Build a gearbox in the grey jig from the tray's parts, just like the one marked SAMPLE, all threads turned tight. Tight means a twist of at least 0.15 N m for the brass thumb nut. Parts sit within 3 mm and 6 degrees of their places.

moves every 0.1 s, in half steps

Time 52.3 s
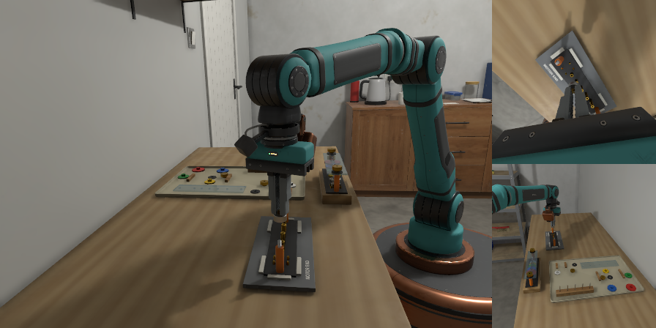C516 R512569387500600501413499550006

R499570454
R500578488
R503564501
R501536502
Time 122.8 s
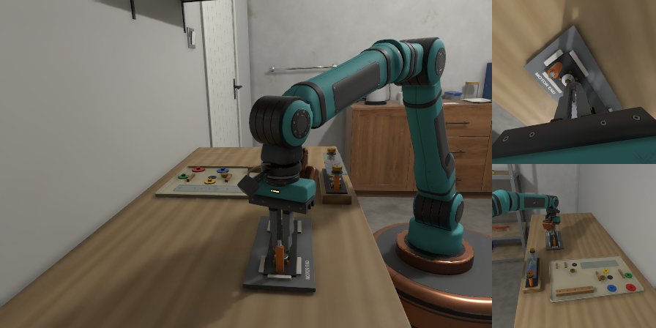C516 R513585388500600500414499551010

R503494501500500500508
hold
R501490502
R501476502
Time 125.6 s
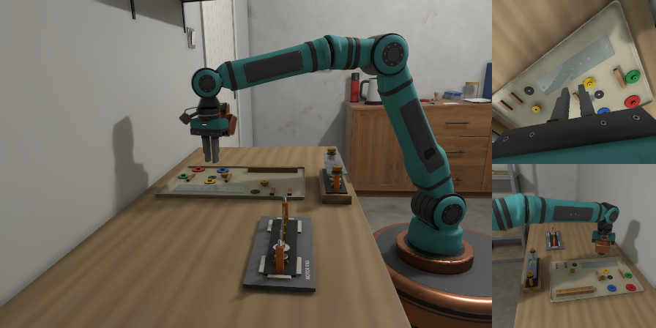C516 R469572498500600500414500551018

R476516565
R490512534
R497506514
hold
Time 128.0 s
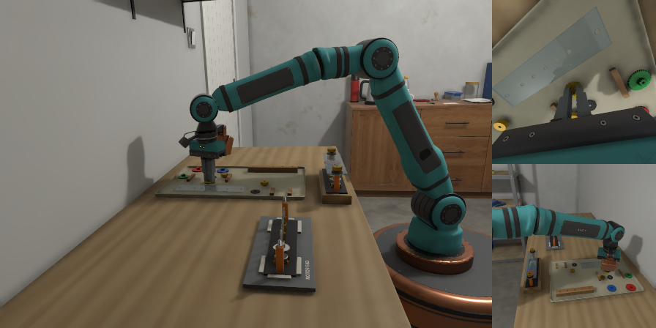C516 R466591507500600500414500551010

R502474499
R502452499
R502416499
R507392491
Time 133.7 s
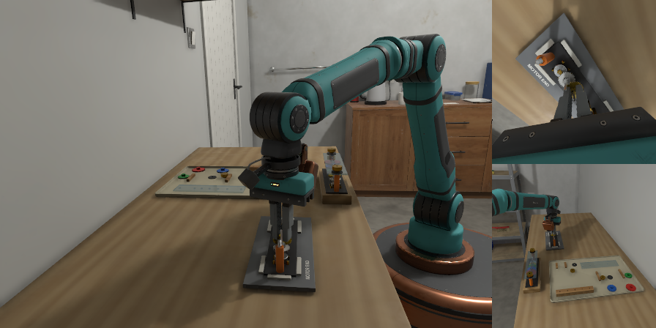C516 R513584394500600500415500553010

hold
R501496502498500501510
R501496502498500501508
R501494502
R501490502
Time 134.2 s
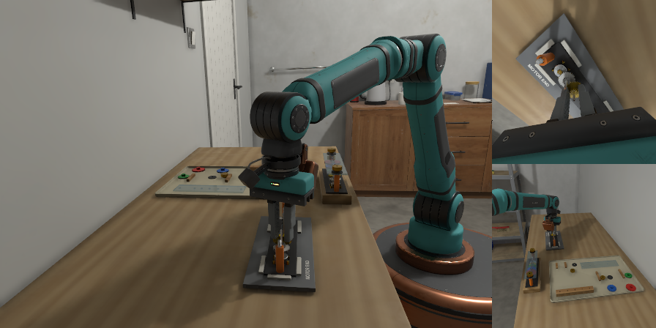C516 R513583394500600500415500553018

R501476502
R500458507
R492440524500498500500
R477434547500496500500
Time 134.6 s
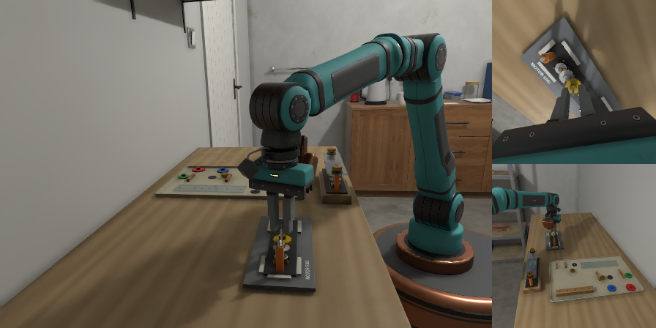C516 R513578395500600500415500553018

R460450579500494500500
R447472601500492500500
R439488616500490500500
R436496621500490500500
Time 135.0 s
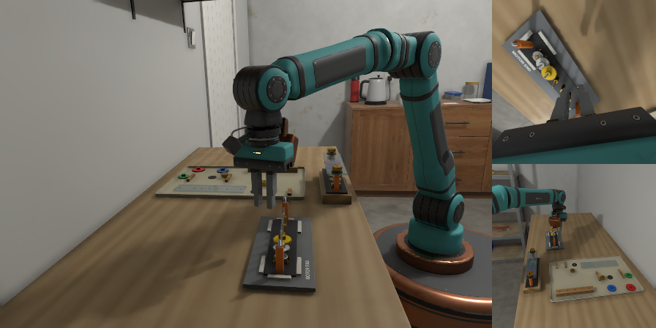C516 R504572410500600500413500549018

R435498621500490500500
R436498621501490502500
R437496621501490502500
R438496621501490502500
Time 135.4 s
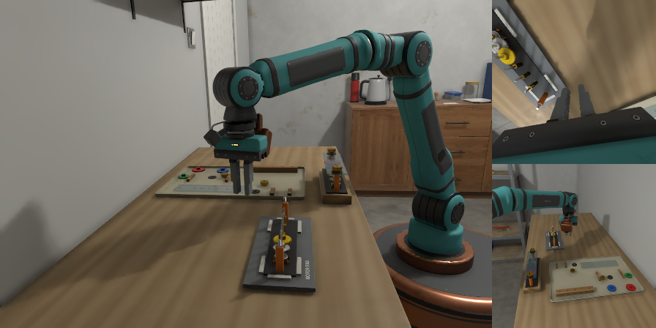C516 R493572430500600499410500543018

R436496622500490500500
R436496622502490499500
R436496622503490501500
R436496621501490502500
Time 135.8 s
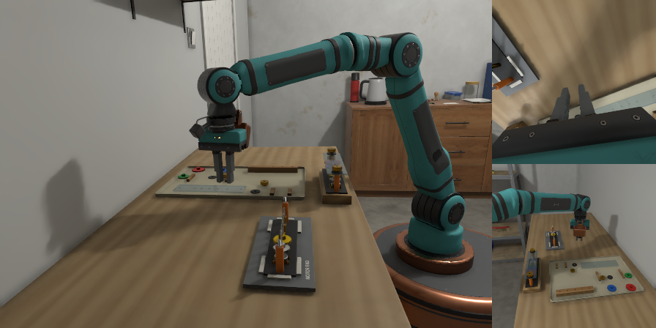C516 R482572451500600500407501538018

R437498621501490502500
R438498621500490500500
R436498620502490499500
R437498620501490502500
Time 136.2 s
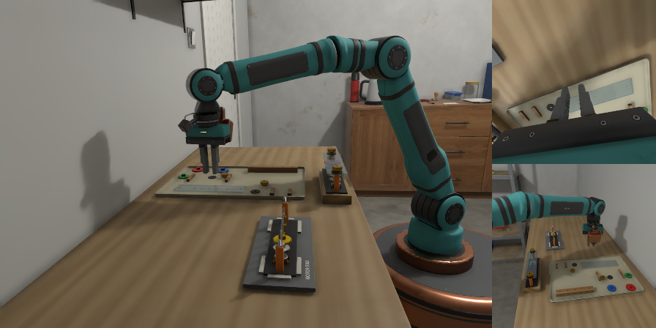C516 R471572471500600500405501532018

R435498621501490502500
R436496621501490502500
R437496622502490499500
R437498620502490499500
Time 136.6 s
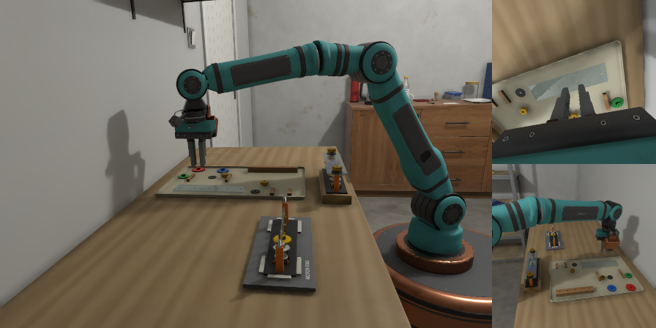C516 R460572491500600500403500526018

R437498621500490500500
R437498619500490502500
R438498618500490502500
R441500611500492502500
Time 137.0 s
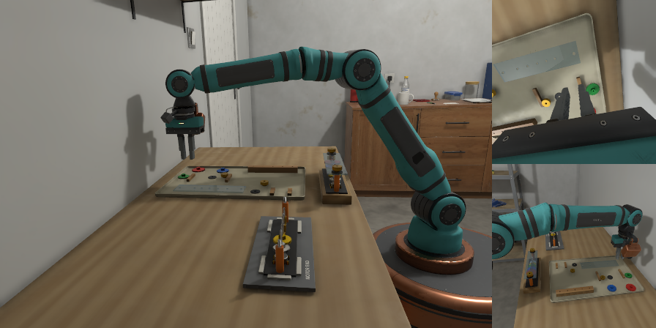C516 R448572512500600500402500520018

R455508587500494500500
R471516559
R487512529502498502500
R496506511502498502500
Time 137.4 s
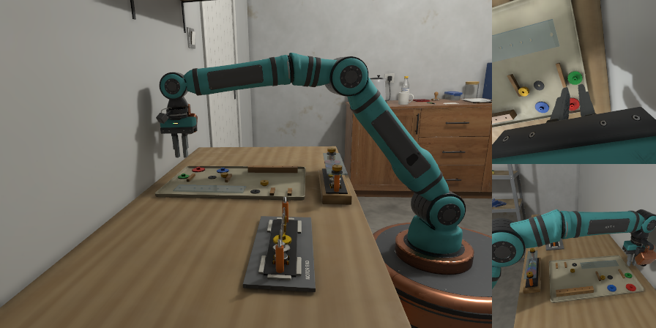C516 R442574524500600499401500517018

hold
hold
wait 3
R502498498
hold
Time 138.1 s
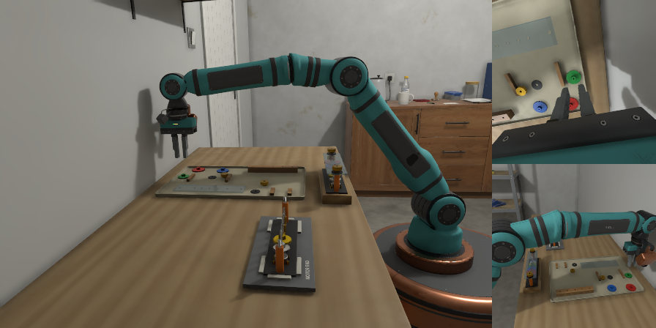C516 R442575524500600500401500517018

hold
hold
R504514499
R504534499
R502562498
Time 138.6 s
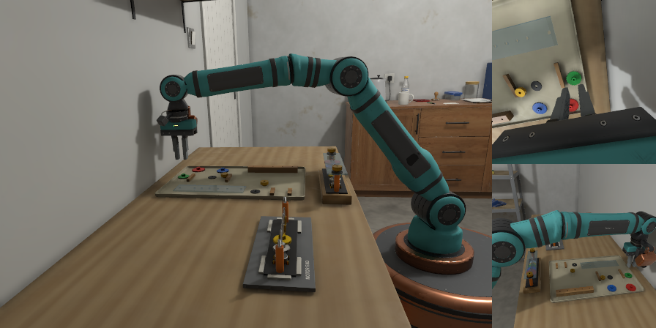C516 R442577524500600500401500517018

R500576498
R502572500
R502552500
R504526499
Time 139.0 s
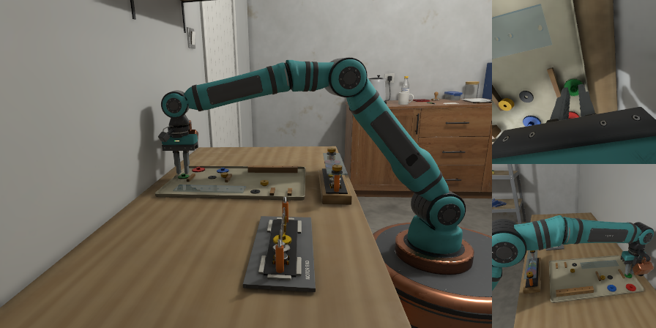C516 R442589524500600500401500517018

hold
R502500500
hold
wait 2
R502496500500500500482
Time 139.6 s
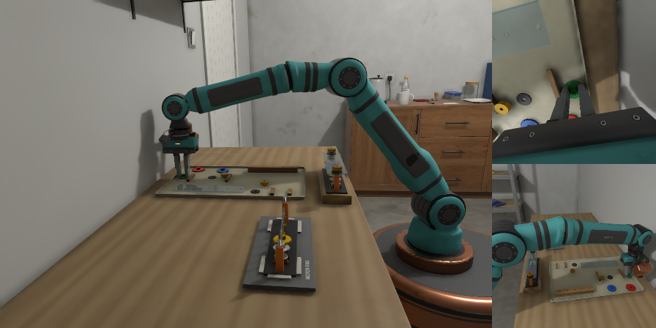C516 R442591524500600500401500517018

hold
R502494500
R502492500
R502476500
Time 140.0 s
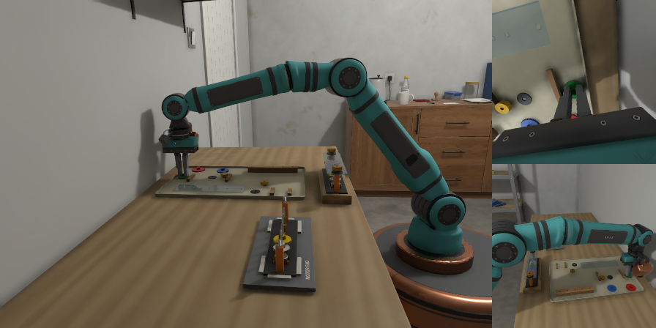C516 R442590524500600500401500517010

R502454500
R502418500
R507392493
R522398464500504500500
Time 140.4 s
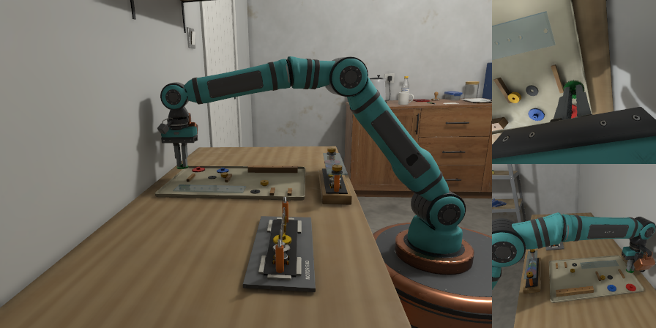C516 R442579524500600500401500517010

R543422430500506500500
R560458400500508500500
R568480385500510500500
R572492380500510500500
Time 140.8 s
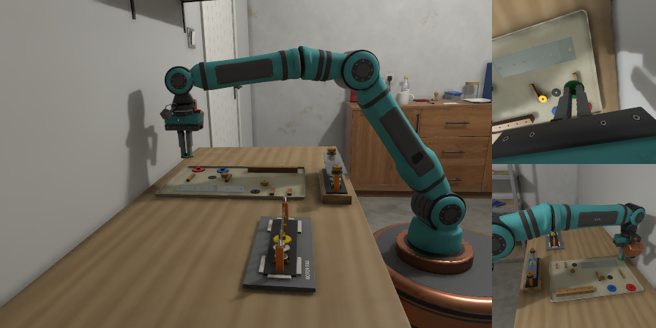C516 R450570510500600500402499521010

R572498378500510500500
R572498378498510500500
R571496379498510499500
R572496380498510499500
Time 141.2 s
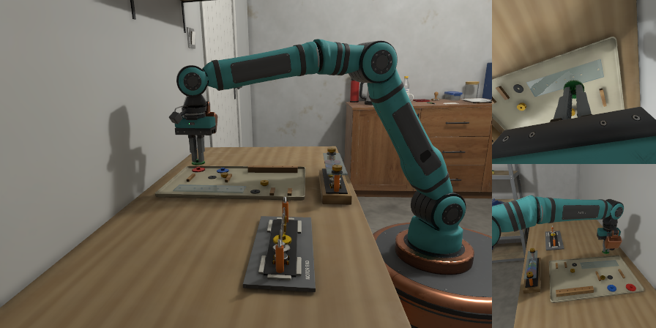C516 R462570489499600500404499527010

R572496380499510498500
R573498380500510500500
R574498380500510500500
R572496381498510501500
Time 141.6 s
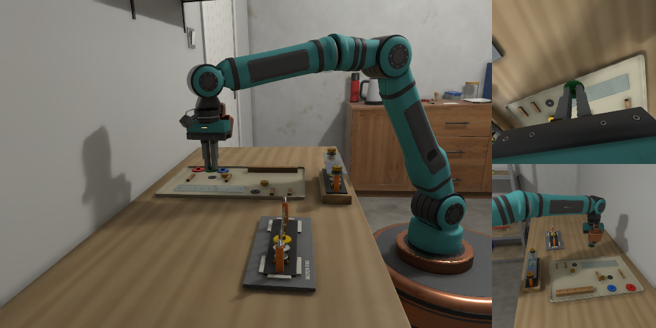C516 R474570468500600501406499533010

R573498381497512499500
R572496382497510499500
R572496380499510498500
R572496380500510500500
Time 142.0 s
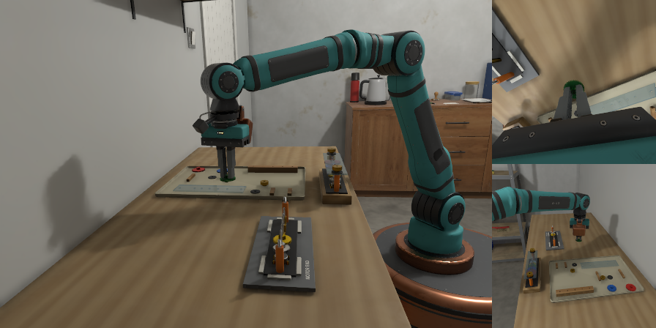C516 R486570448500600500408500539010

R573498380500510500500
R572498381498510501500
R573498381497510499500
R572498381497510499500
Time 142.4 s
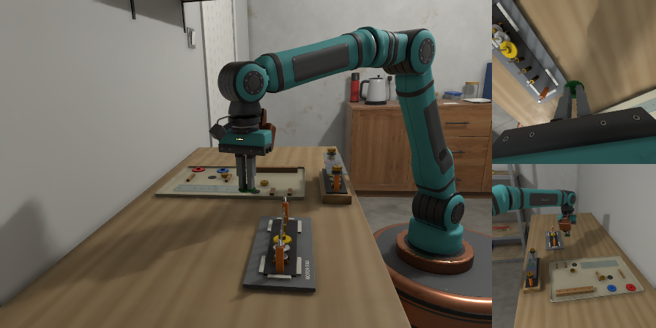C516 R498570427499600501411499545010

R571498382499510498500
R571496384500510500500
R567500392500510500500
R551512419
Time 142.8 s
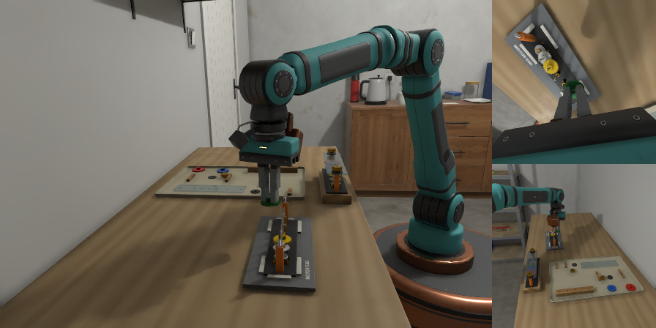C516 R510570406500600501413499550010

R534524450497504499500
R516522479
hold
hold
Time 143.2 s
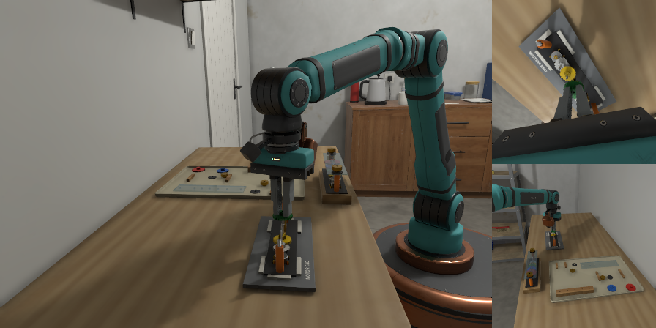C516 R514574400500600500414500552010

hold
hold
hold
R500496504
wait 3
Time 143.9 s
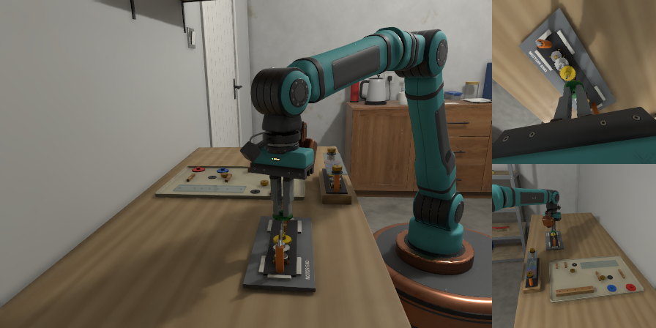C516 R514574400500600500414500552010

hold
R502500503
R502504503
R502508503
R501510502
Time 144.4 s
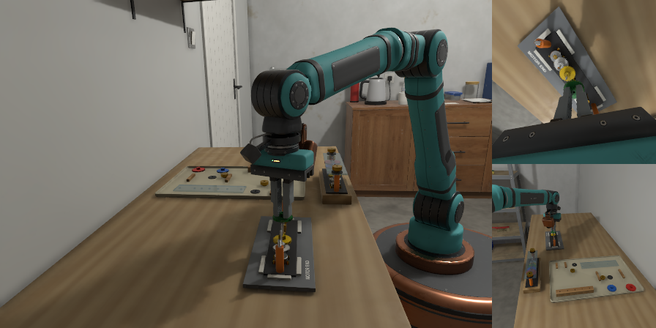C516 R514575400500600500414500552010

R501512502
R501512502
R501512502
R501510502
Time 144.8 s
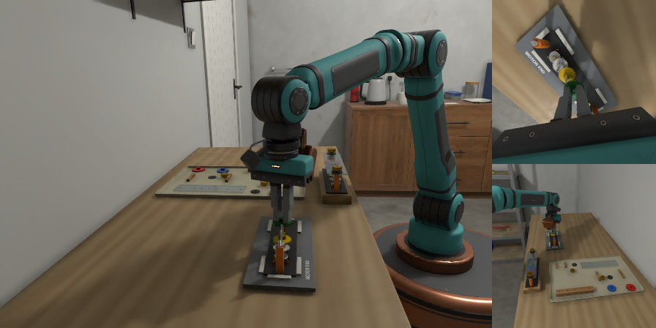C516 R514577400500600500414500552010

R501510502
R502510503
R502512503
R502512503
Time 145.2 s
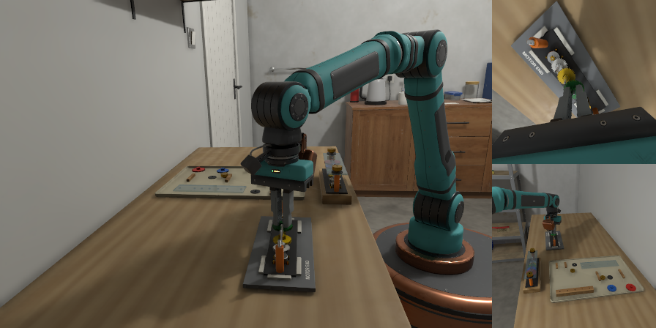C516 R514580400500600500414500552010

R503512501
R501512502
R501508502
hold
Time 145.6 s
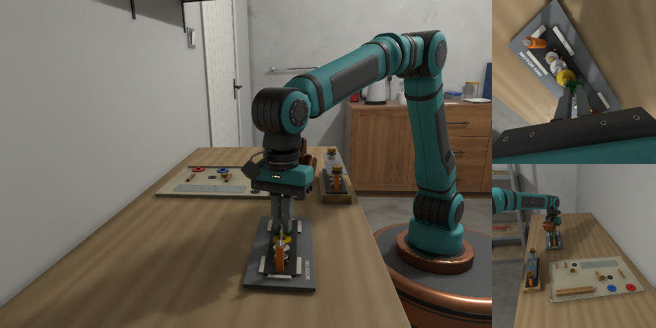C516 R514582400500600500414500552010

hold
hold
R503496501500500500510
R503496501500500500508
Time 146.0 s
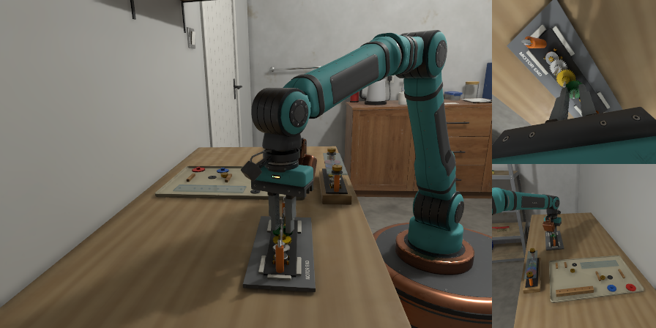C516 R514582400500600500414500552020

R501494502
R501490502
R502476503
R500458507
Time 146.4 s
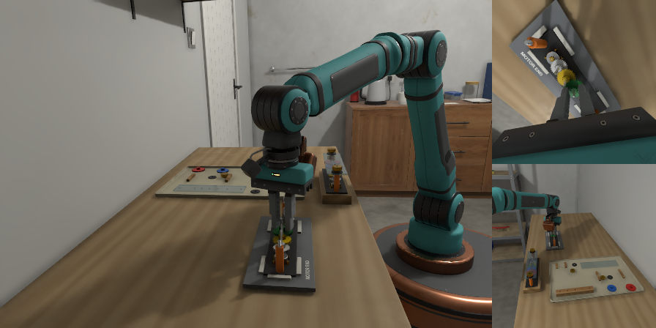C516 R514580400500600500414500552018

R494446532
R483444564
R474458600
R467476623
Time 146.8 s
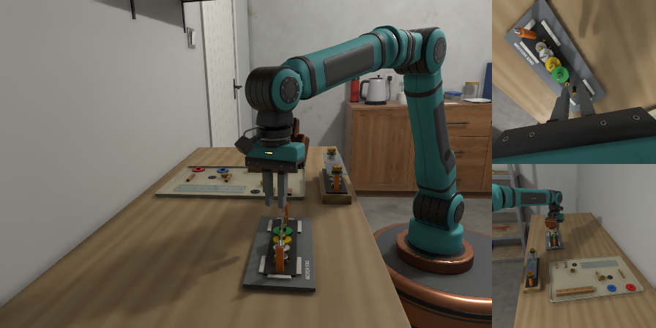C516 R511572411500600500414500552018

R464492631
R464496634
R464496634
R463496637
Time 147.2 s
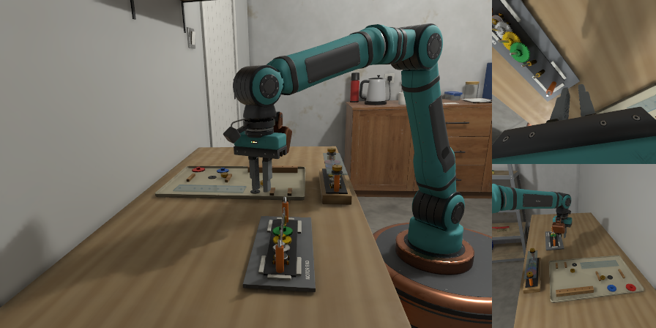C516 R504572434500600499414501551018

R463496637
R463498637
R462498635
R462498635
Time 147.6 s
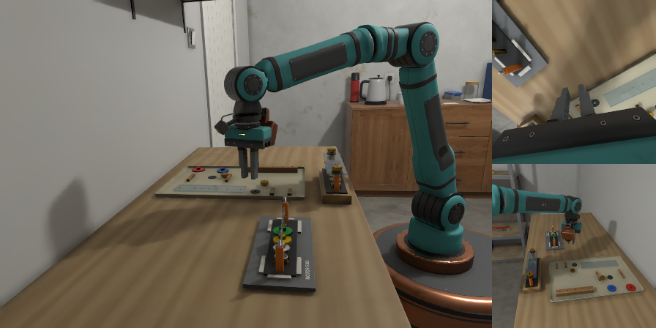C516 R498572457500600499414501551018

R462498635
R463496637
R463496637
R463496637
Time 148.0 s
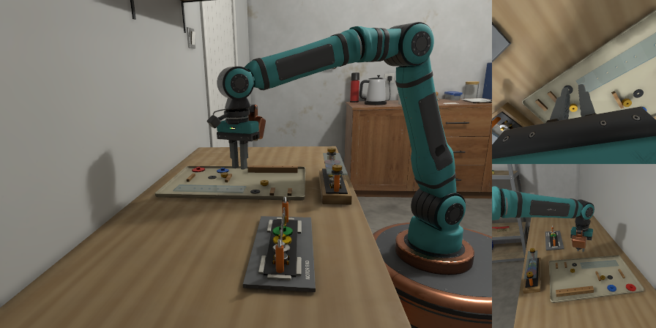C516 R492572477500600499414501551018

R462498635
R462498635
R464498634
R464498634
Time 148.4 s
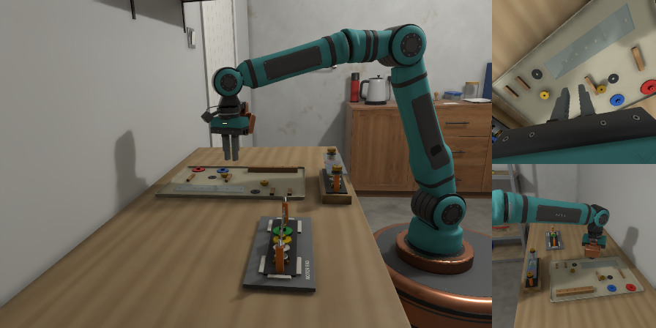C516 R484572502500600499414501551018

R464498634
R462498635
R463498632
R466498626
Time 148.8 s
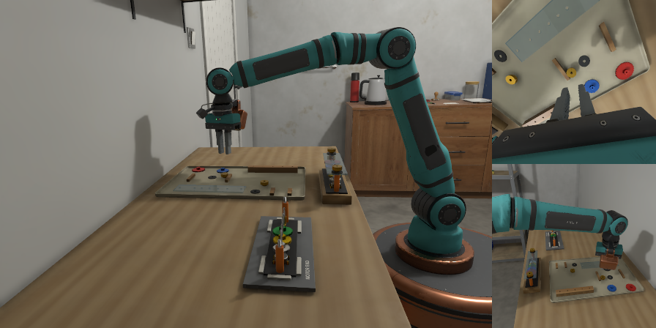C516 R479572522500600499414501551018

R473506598
R482514567
R492514533
R498506513
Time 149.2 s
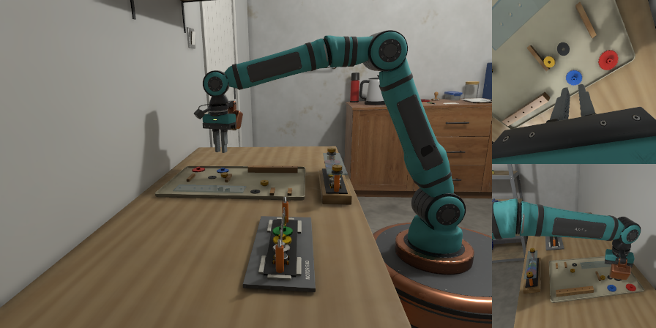C516 R474574536500600499414501551018

hold
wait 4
R502498496
hold
R502498496
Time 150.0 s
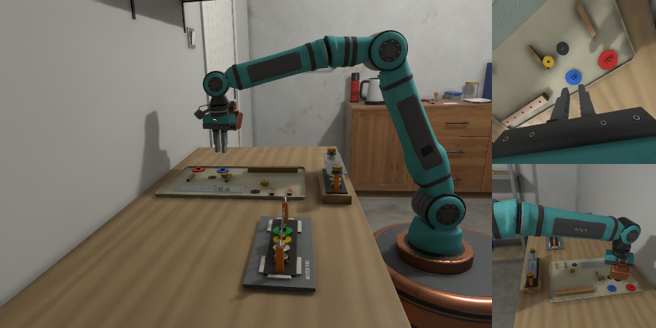C516 R475575536500600500414500552018

hold
hold
R502516499
R502536499
R502562499
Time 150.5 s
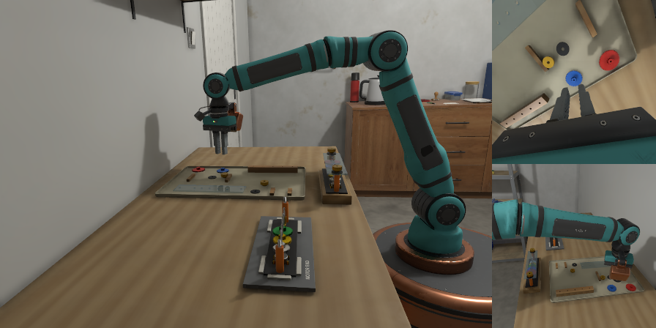C516 R475577536500600500414500552018

R502576499
R504570500
R503554501
R503528501
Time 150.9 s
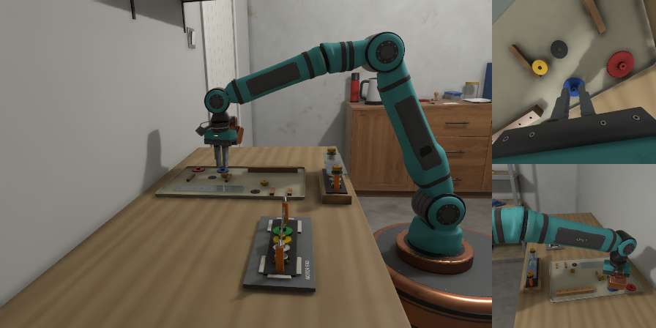C516 R475588536500600500414500552018

R502510499
hold
hold
hold
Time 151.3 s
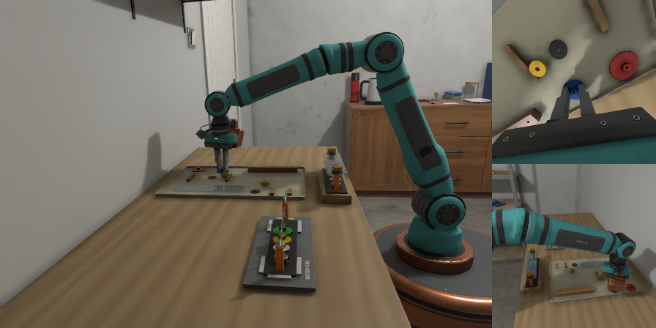C516 R475591536500600500414500552018

R502496499500500500482
hold
R502494499
R502492499
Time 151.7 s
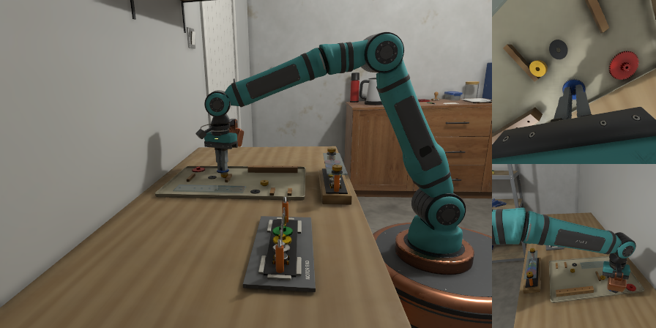C516 R475591536500600500414500552010

R502474499
R502452499
R502414499
R507392491
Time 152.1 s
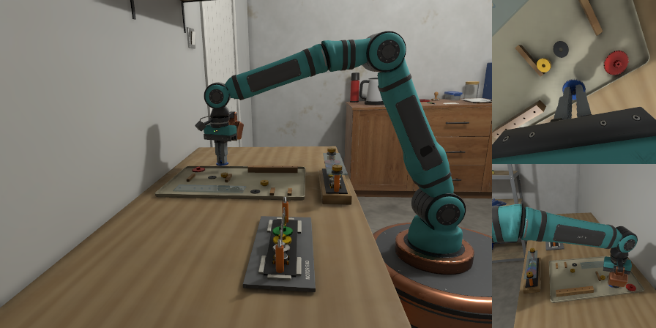C516 R475582536500600500414500552010

R516398457
R528426418
R536460382
R542484368
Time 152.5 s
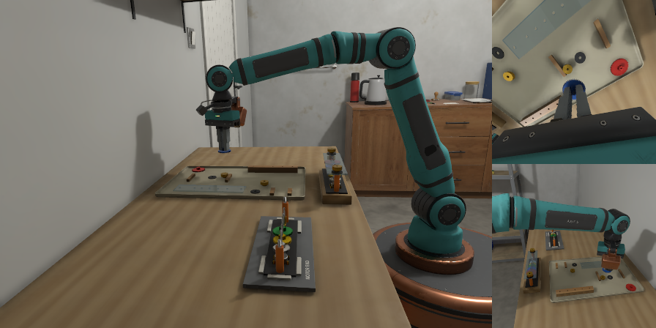C516 R479570522500600500414500552010

R544496364
R546496363
R546496363498502501500
R546498363
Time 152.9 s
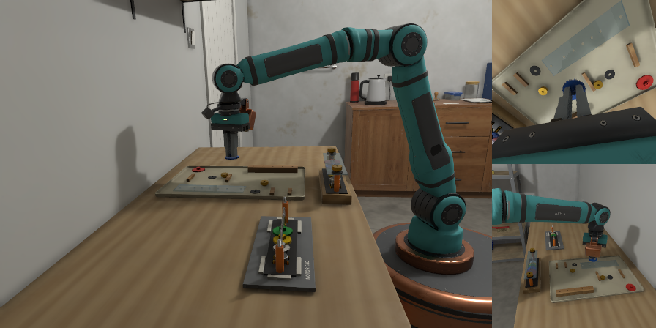C516 R486570499500600500415500552010

R544498364
R544498365
R545498364
R545498364
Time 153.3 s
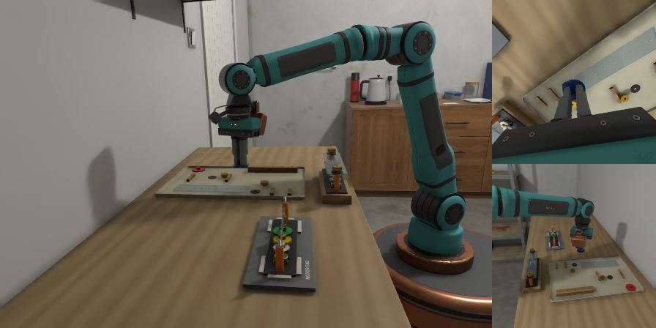C516 R494570476499600500415499552010

R545498364
R545498364
R545498364499502498500
R544496365
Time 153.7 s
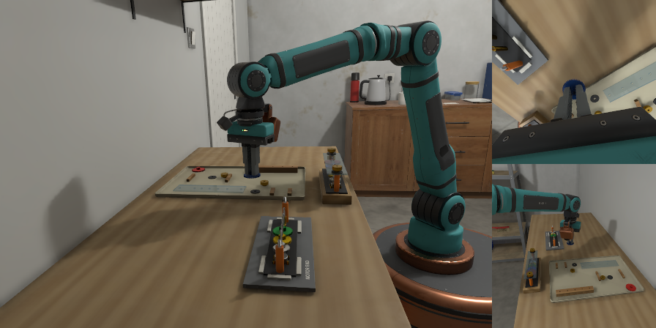C516 R501570452500600501415500553010

R543496365
R542498365
R544498363
R544498364
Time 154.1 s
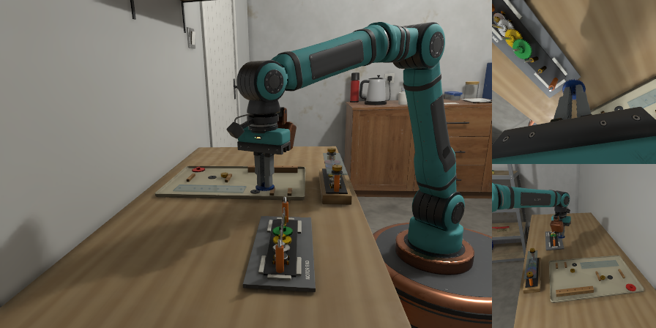C516 R508570429500600501415500553010

R543498366
R541502375
R533514406
R522524441
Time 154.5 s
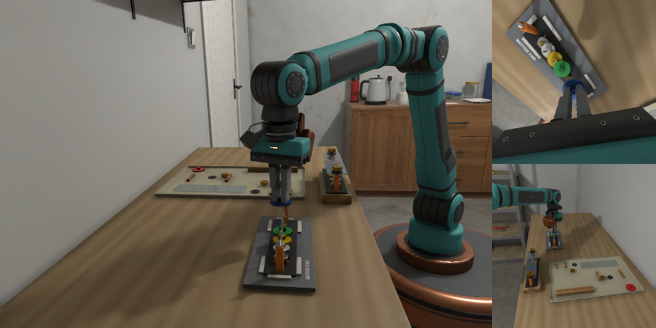C516 R515571408500600501415500553010

R508522476
hold
hold
R501498502
hold
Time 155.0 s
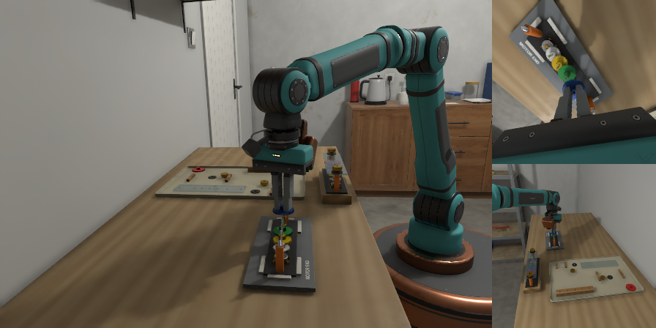C516 R515574406500600500415500553010

hold
hold
R502496503
R502496506
hold
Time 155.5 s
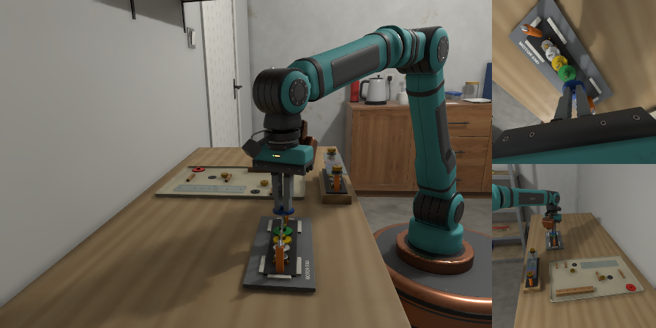C516 R515574407500600500415500553010

hold
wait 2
R501498502
R503504501
R503508501
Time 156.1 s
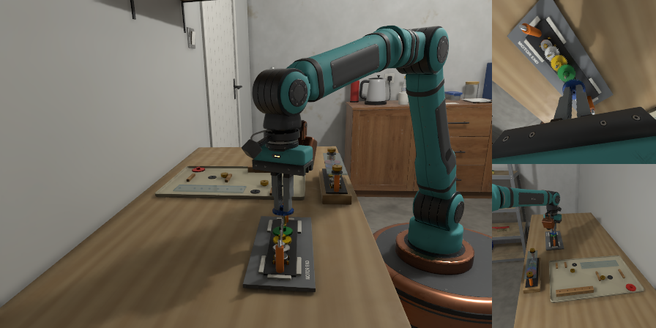C516 R515574407500600500415500553010

R503512501
R501510502
R501510502
R502510503
